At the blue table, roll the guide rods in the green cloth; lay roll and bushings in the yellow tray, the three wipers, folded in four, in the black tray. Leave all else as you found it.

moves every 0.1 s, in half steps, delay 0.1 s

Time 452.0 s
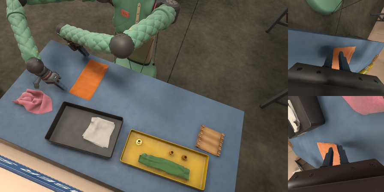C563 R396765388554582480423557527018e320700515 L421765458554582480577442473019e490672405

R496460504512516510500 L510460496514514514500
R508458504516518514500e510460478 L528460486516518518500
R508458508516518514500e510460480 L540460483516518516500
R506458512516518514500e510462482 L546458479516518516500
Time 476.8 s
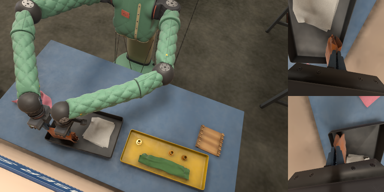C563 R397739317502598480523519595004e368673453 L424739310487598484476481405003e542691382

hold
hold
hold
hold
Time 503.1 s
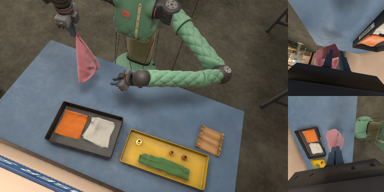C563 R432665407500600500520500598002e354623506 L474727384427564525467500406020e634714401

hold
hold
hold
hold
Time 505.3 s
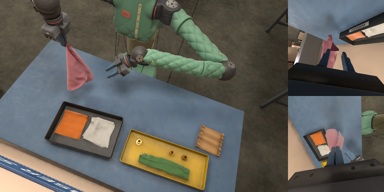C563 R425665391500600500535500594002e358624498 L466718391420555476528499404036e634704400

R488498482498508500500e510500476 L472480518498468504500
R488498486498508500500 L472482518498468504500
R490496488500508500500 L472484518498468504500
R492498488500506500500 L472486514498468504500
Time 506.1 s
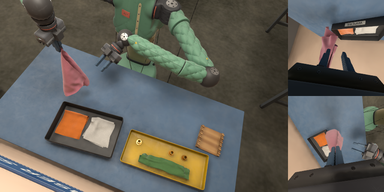C563 R421665383500600500544500590002e361623494 L455712395437550441569500427036e606703387

R496496498500502500500 L472488496500470500500
R498496500500502500500 L476492494500476500500
R500498500 L478494492498480500500
R500498500500502500500 L482494494498482500500
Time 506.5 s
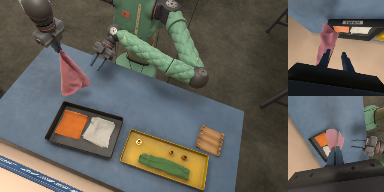C563 R421665382500600500545500589002e362624494 L449711393451551429583500444036e589699382

L488494496500486500500
L492496498500490500500
L496498500
L500498500500498500500
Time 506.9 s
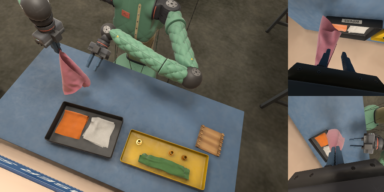C563 R420665382500600500546500589002e362624494 L446710392459550424588500453036e580698381

L502496500
hold
hold
hold
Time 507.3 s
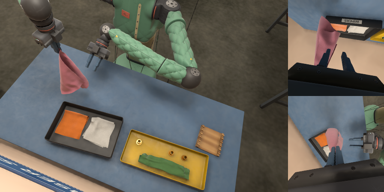C563 R420665382500600500546500589002e362624494 L445710392460550423589500454036e579698381

hold
hold
hold
hold
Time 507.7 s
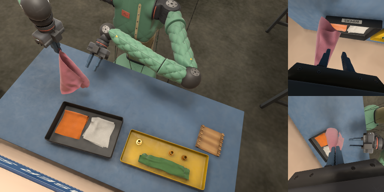C563 R420665382500600500546500589002e362624494 L445710391460550423589500454036e580698381

hold
hold
R504496502
hold
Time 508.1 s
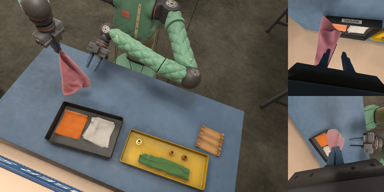C563 R420665382500600500546500589002e362624494 L445710391460550423589500454036e580698381

R504496502
hold
hold
hold
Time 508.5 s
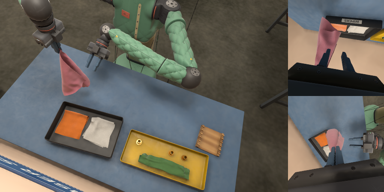C563 R421665382500600500546500589002e362624494 L445710391460550423589500454036e580698381

hold
hold
hold
hold
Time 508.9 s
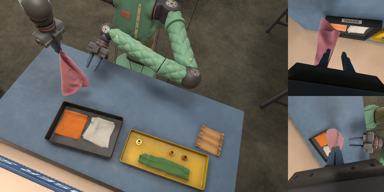C563 R421665382500600500546500589002e362624494 L445710391460550423589500454036e580698381

hold
hold
hold
hold
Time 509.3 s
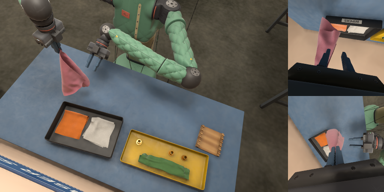C563 R421665382500600500546500589002e362624494 L445710391460550423589500454036e580698381

hold
hold
hold
hold
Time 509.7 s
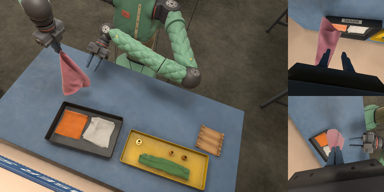C563 R421665382500600500546500589002e362624494 L445710391460550423589500454036e580698381

hold
hold
hold
hold
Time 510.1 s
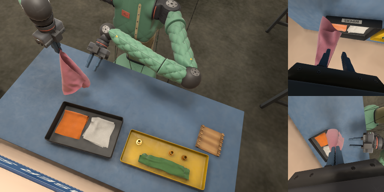C563 R421665382500600500546500589002e362624494 L445710391460550423589500454036e580698381

hold
hold
hold
hold
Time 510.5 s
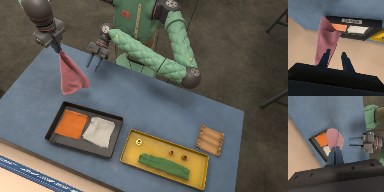C563 R421665382500600500546500589002e362624494 L445710391460550423589500454036e580698381

hold
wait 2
L502490500500504500500
L504482498498510500500
L510468492498518502500
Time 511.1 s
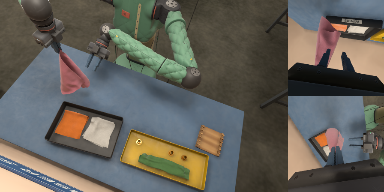C563 R421665382500600500546500589002e362624494 L445710391459550424588500453036e580698381

L512456488498526502500
L512448486496530504500
L510448486496530504500e570500515
L502448480496532504500e566502515
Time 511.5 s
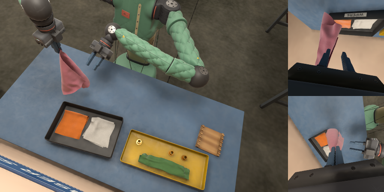C563 R421665382500600500546500589002e362624494 L447702389446548431579500439036e592697383

L492452476496534504500e552504515
L482460472498532504500
L474466472498530504500
L470470472498528504500
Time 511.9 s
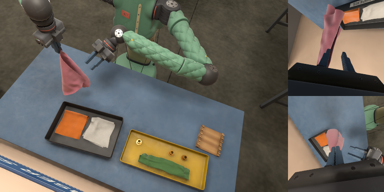C563 R421665382500600500546500589002e362624494 L446692383430545444562500422036e603696386

L470476474498524504500
L476482480498518502500
L482486486498514502500
L488490492498510502500
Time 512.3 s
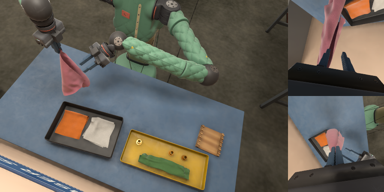C563 R421665382500600500546500589002e362624494 L440688377421543457548500412036e604697386

L492494496500506502500
L496496500500504500500
hold
hold
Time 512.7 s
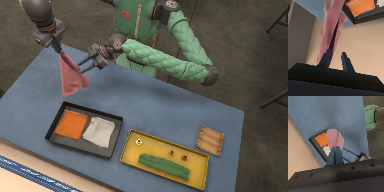C563 R421665382500600500546500589002e362624494 L439687375418542461543500410036e604698386

hold
hold
hold
hold
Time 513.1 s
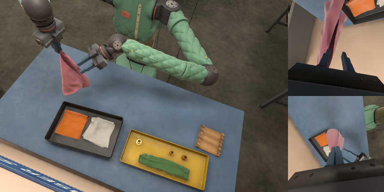C563 R421665382500600500546500589002e362624494 L439687375418542462542500409036e604698386

hold
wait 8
L498496502
L496498500
L494498498
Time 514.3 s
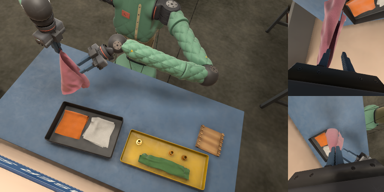C563 R421665382500600500546500589002e362624494 L438687375418542461542500409036e604698386

L488500494
L482502490500498500500e480502494
L480504490
L480504490
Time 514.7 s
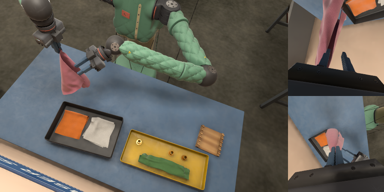C563 R421665382500600500546500589002e362624494 L436687373418542461543500410036e602697386

L480508492
L480508494
L482508496
L486506496
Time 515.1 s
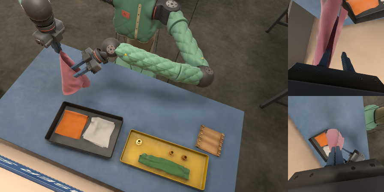C563 R421665382500600500546500589002e362624494 L431690371418543461543500410036e598698384

L490504498
L494500500
hold
hold
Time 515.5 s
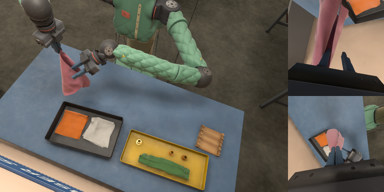C563 R421665382500600500546500589002e362624494 L429691370418542461543500410036e596699384

hold
L500502502
L500508502500498500500
L502518502500494500500
L504526504500492502500
L506530502500492500500
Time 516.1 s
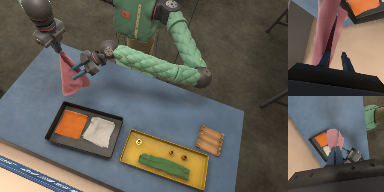C563 R421665382500600500546500589002e362624494 L430693370419542459545500411036e595701384

L506530500500490500500
L506528502500490500500
L506530504500490500500e496520498
L508528502500488500500
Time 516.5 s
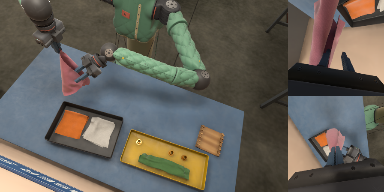C563 R421665382500600500546500589002e362624494 L431700369422542454551500414036e595705384

L508528502500488500500
L508532504500488500500
L508532504500486500500
L510530502500486500500
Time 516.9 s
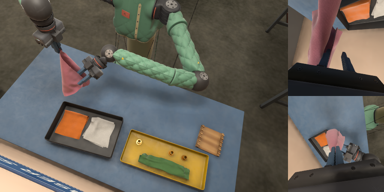C563 R421665382500600500546500589002e362624494 L432707370426542448558501419036e595709383

L510528504500486500500
L512526506500486500500
L510522506498488500500e490514500
L510518504498490500500
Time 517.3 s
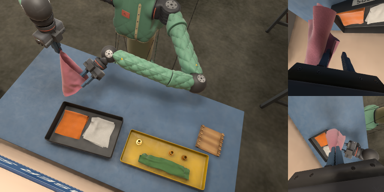C563 R421665382500600500546500589002e362624494 L435714370432542440566501425036e594714383

L508514504500492500500
L506510502
L502502502500496500500
L502500502
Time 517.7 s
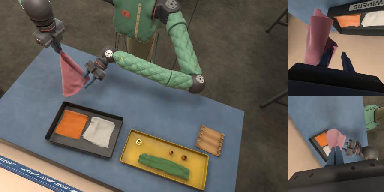C563 R421665382500600500546500589002e361623494 L436718370435542436570501429036e593715383

hold
hold
hold
hold
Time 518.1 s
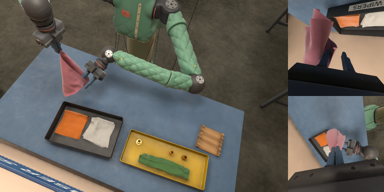C563 R421665382500600500546500589002e361623494 L436718370436542435571501430036e593716383

hold
hold
hold
hold
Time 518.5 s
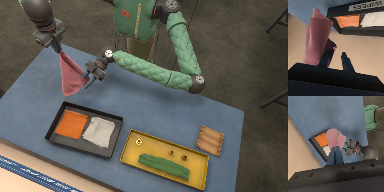C563 R421665382500600500546500589002e361623494 L436718370436542435571501430036e593716383

hold
hold
hold
hold
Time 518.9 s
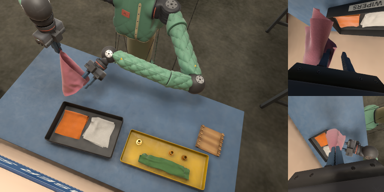C563 R421665382500600500546500589002e361623494 L436718370436542435571501430036e593716383

hold
L502498504
L504500506
L506502510
L508504512
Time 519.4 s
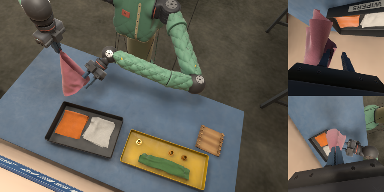C563 R421665382500600500546500589002e361623494 L437718371436542435571500430036e593716383

L508504512
L506502510
L504500508
L502500506
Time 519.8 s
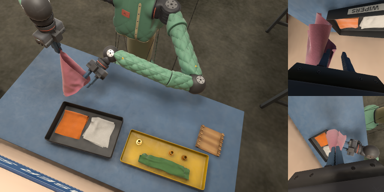C563 R421665382500600500546500589002e361623494 L438719373436542435571500430036e594717384

hold
hold
hold
L500496504500500500464
hold
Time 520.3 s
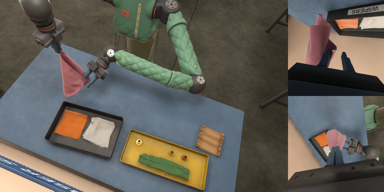C563 R421665382500600500546500589002e361623494 L438720373436542435571501430036e594717384

hold
hold
hold
hold
